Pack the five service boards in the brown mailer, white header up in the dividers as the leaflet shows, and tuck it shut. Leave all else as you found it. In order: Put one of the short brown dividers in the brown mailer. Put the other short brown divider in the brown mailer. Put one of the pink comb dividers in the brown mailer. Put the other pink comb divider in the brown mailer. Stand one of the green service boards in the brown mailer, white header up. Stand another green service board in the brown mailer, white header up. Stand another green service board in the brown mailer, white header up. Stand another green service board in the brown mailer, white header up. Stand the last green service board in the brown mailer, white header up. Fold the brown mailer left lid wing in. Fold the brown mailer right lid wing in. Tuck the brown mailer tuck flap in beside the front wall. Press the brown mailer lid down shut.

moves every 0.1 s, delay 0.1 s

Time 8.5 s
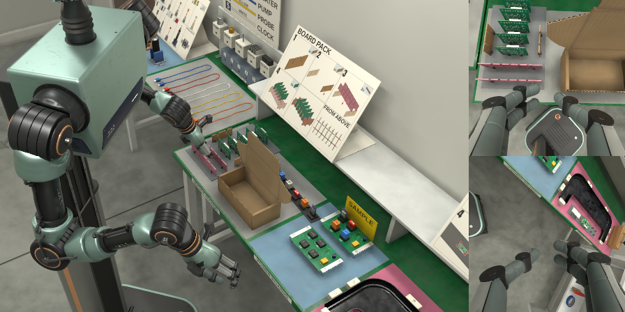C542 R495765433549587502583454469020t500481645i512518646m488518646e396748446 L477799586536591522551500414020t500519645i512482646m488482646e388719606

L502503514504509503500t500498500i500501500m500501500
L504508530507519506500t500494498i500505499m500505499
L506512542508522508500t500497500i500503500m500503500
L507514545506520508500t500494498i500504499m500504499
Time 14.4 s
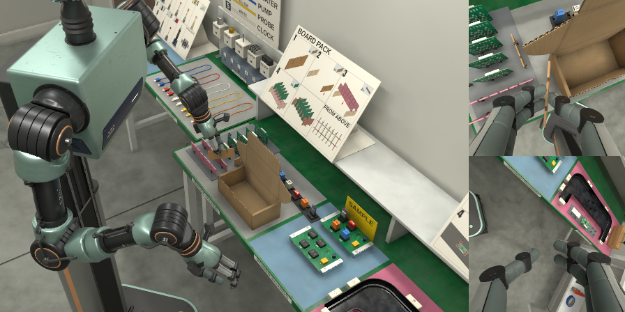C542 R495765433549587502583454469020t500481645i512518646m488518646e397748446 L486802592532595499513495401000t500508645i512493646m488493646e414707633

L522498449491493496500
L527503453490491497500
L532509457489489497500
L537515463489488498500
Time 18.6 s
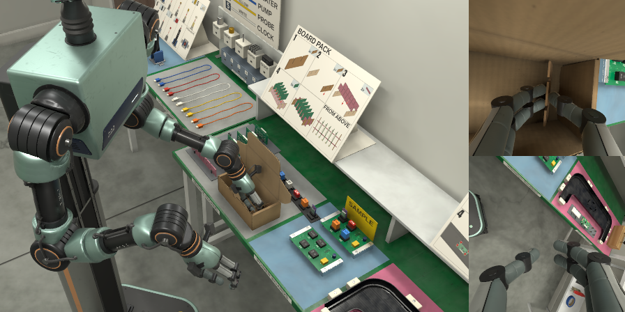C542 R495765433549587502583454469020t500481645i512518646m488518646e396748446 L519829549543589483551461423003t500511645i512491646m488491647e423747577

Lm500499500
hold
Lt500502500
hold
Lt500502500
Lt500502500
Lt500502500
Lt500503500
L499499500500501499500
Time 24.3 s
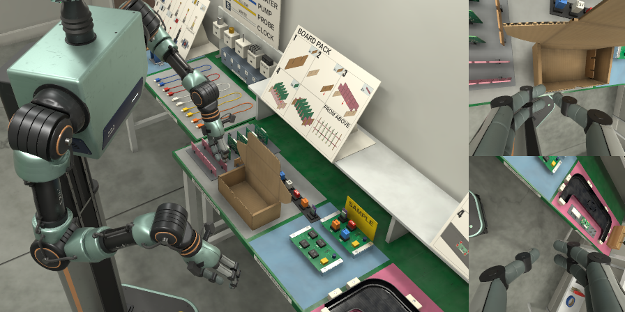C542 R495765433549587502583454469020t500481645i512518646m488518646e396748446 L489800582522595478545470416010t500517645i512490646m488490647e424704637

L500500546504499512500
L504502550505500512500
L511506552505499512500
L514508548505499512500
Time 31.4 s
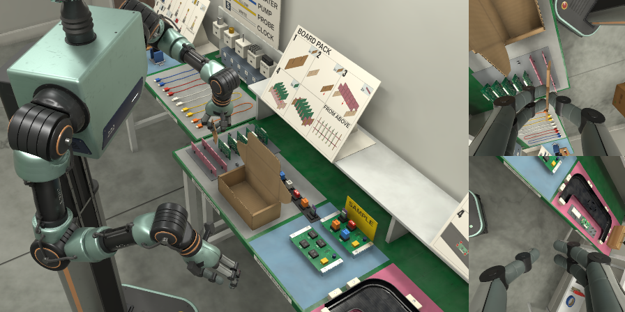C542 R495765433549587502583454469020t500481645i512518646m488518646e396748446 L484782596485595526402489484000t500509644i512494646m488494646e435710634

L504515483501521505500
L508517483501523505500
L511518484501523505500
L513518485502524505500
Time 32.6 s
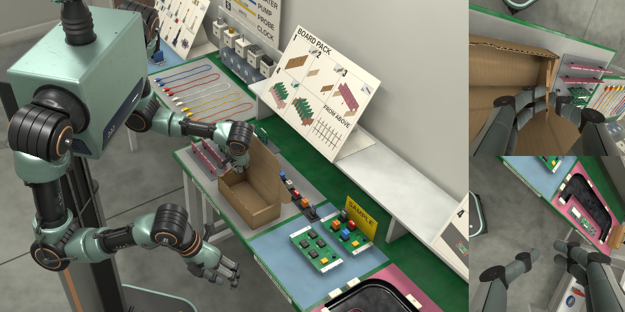C542 R495765433549587502583454469020t500481645i512518646m488518646e397748446 L502808577494590543439463570000t500509644i512494646m488494646e428748574

L508531493502512503500
L502525499500504501500
L499514501
hold
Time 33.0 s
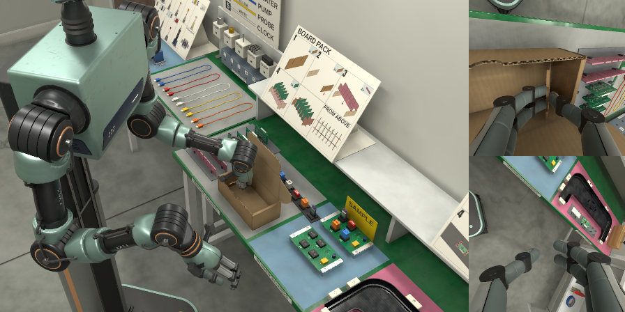C542 R495765433549587502583454469020t500481645i512518646m488518646e396748446 L505820574495589546452458577000t500509644i512494646m488494646e433748567

hold
hold
L499501500t500490496i500507497m500509496
L499503501501501500500t500492497i500506498m500507497
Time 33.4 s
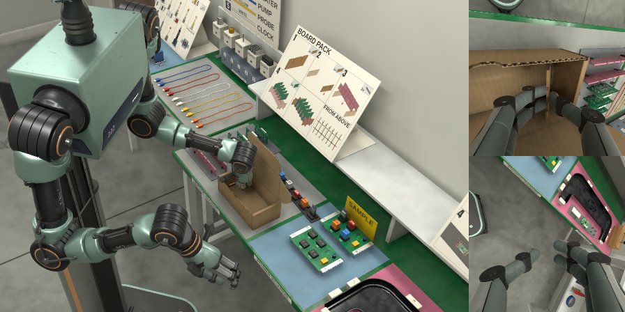C542 R495765433549587502583454469020t500481645i512518646m488518646e396748446 L505821574496589545452458577000t500509644i512494646m488494646e433748568

L499504501t500494498i500504499m500506498
L499504501501501501500t500495498m500505498
L499504501i500504499m500504498
L499504501t500496498
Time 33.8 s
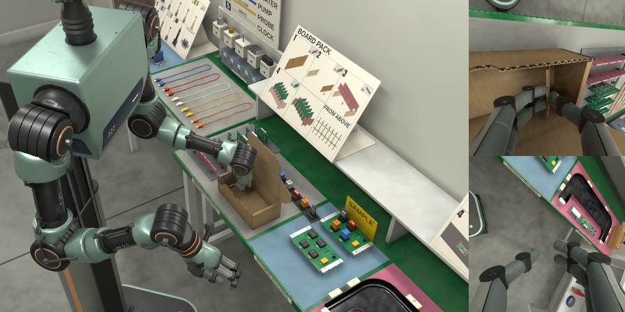C542 R495765433549587502583454469020t500481645i512518646m488518646e396748446 L505823575495588547453457577000t500509645i512493647m488494647e434748567

L499503501i500503499
L499502501t500497499m500503499
L499505501
L499508500
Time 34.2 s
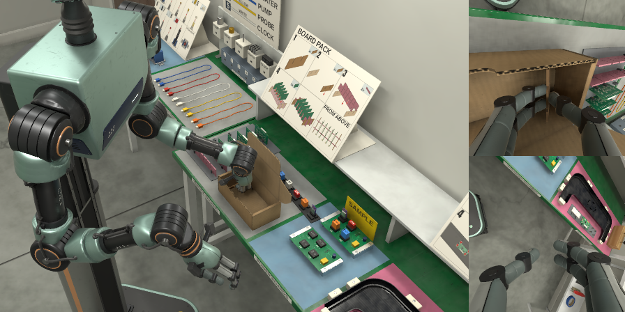C542 R495765433549587502583454469020t500481645i512518646m488518646e396748446 L505824575495588547454457577000t500510645i512493647m488494647e434748567

L499509500500501500500i500502499
L499507500
L500504500
L500503500
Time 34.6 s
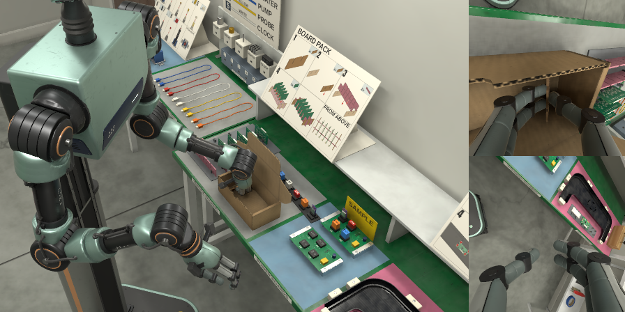C542 R495765433549587502583454469020t500481645i512518646m488518646e396748446 L505828575496588547454456578000t500510645i512493647m488493647e435748567

Lm500503499
hold
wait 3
L498499501
hold
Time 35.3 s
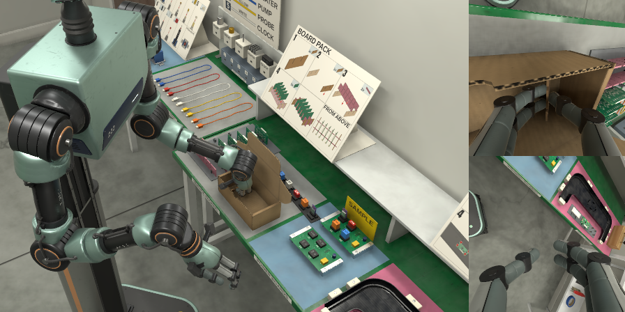C542 R495765433549587502583454469020t500481645i512518646m488518646e396748446 L505829575496588547454457578000t500510645i512493647m488493647e436748567

L499500501
hold
hold
Lt500502500i500499500m500499500
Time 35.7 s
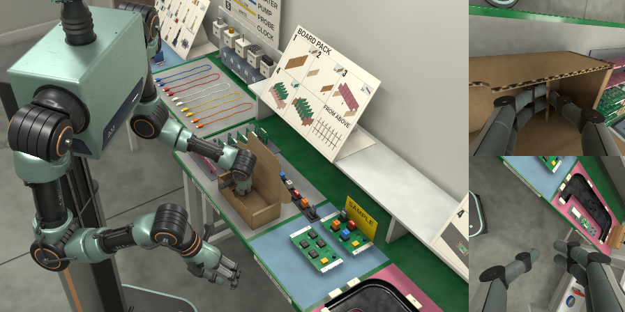C542 R495765433549587502583454469020t500481645i512518646m488518646e396748446 L505829575496588547454457578000t500510645i512493647m488493647e435748567

hold
Li500499500m500499500
Lt500502500i500499500m500499500
Li500499500
Li500499500
Lt500502500m500499500
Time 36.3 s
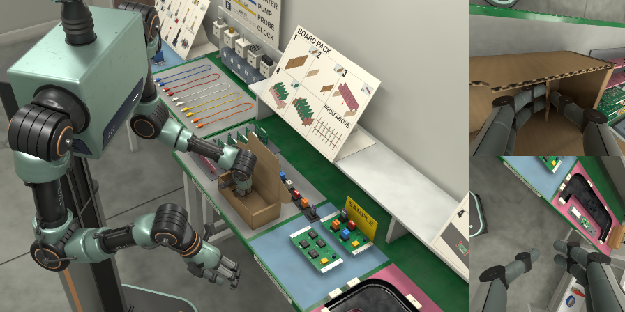C542 R495765433549587502583454469020t500481645i512518646m488518646e396748446 L505829575496588547454457578004t500513645i512491647m488492647e436748567

hold
Lt500502500
Lt500502500
Lt500502500
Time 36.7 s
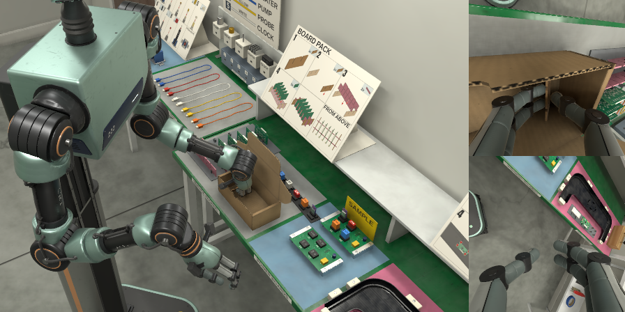C542 R495765433549587502583454469020t500481645i512518646m488518646e396748446 L505829575496588547454457578006t500514645i512491647m488491647e435748567

Lt500502500
L499499501501499500500
L499498501504496502500
L498498502507492504500
L498498502508491505500
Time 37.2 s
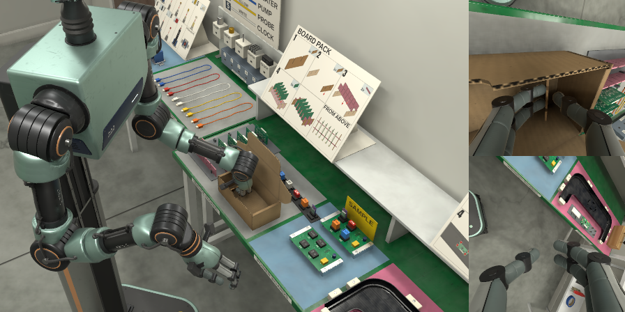C542 R495765433549587502583454469020t500481645i512518646m488518646e396748446 L504829575493587549453454575009t500517645i512491647m488491647e437748566

L498498503507492505500
L498498503505495503500
L498499504503497501500
L497499503
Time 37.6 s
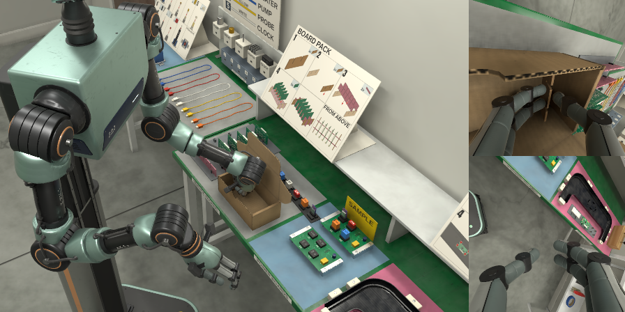C542 R496765433549587502583454469020t500481645i512518646m488518646e396748446 L504828577482581556448443564009t500517645i512491647m488491647e444748563

L498499503
hold
L499500500
hold
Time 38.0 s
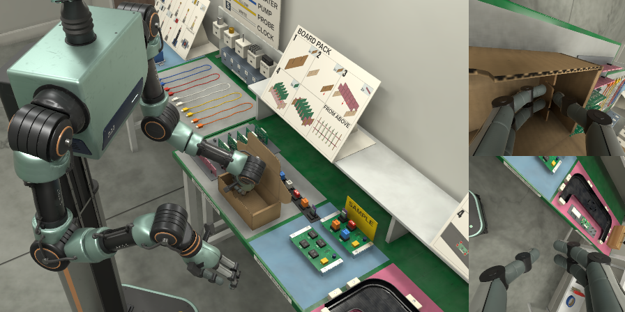C542 R495765433549587502583454469020t500481645i512518646m488518646e396748446 L503828578482580557448443564009t500517645i512491647m488491647e444748563

L500499499
hold
hold
hold
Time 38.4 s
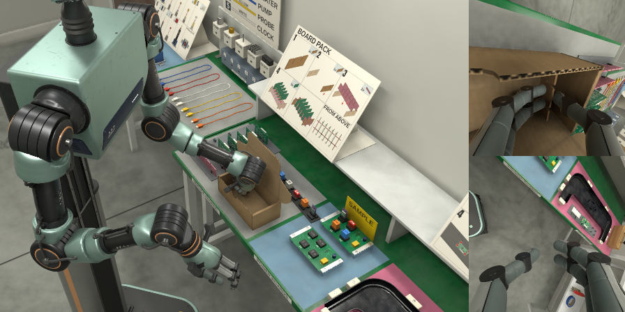C542 R495765433549587502583454469020t500481645i512518646m488518646e396748446 L503828577482580557448443564009t500517645i512491647m488491647e444748563

hold
L498500501
hold
L499499502
hold
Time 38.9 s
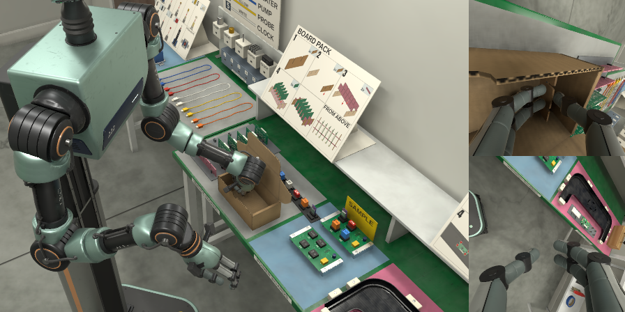C542 R495765433549587502583454469020t500481645i512518646m488518646e396748446 L503828577482580557448443564009t500517645i512491647m488491647e444748563

hold
hold
Lt500502500
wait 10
L498499501
hold
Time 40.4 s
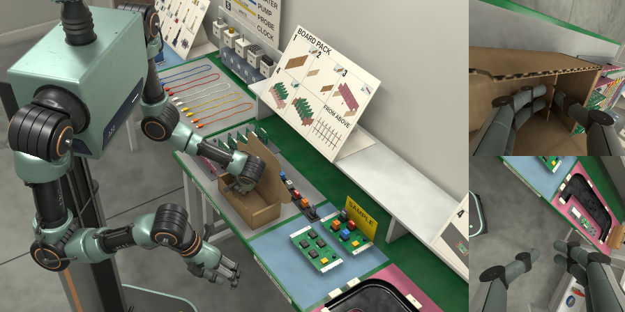C542 R495765433549587502583454469020t500481645i512518646m488518646e396748446 L503828578482580557448443564011t500519645i512491647m488491647e444748564

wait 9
Lt500500501
hold
hold
Lt500500499
hold
Lt500501499
L500500499499501499500t500501500
L501500498497503498500
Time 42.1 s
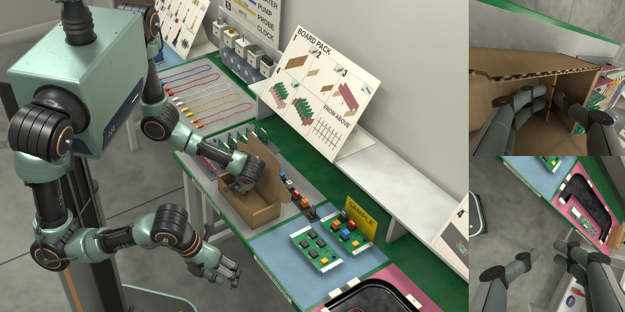C542 R495765433549587502583454469020t500481645i512518646m488518646e396748446 L503828578482580557448443564011t500519645i512491647m488491647e444748564

L500500497496504498500
L500500498496504498500
L501500498497504498500
L501500498497504497500
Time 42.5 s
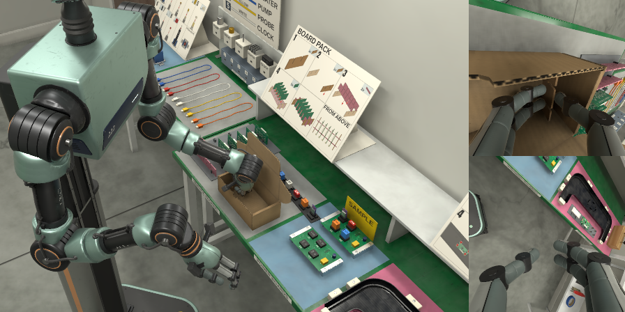C542 R495765433549587502583454469020t500481645i512518646m488518646e396748446 L503828577486583553449448569011t500519645i512491647m488491647e441748565

L501500497496504497500
L500500498496504498500
L500499499
hold
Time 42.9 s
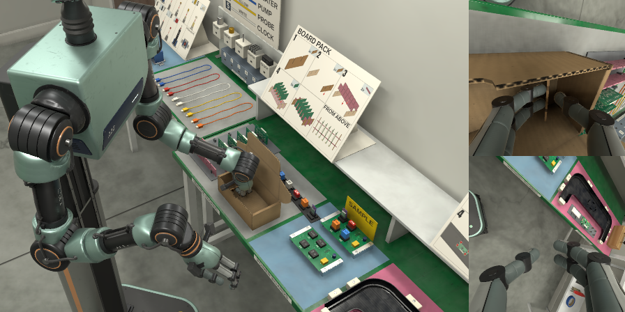C542 R495765433549587502583454469020t500481645i512518646m488518646e396748446 L504829576492586550452453574011t500519645i512491647m488491647e437748566

hold
hold
Lt500494501i500505498m500505498
hold
